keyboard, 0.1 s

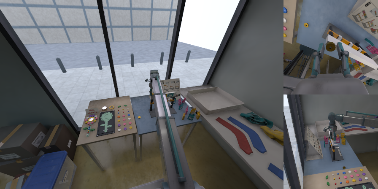R 113 594 819, 0 100 0, 71 0 71, 39. Base. Camera 823, 0 60 80, 100 0 0

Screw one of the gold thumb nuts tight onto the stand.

> q13
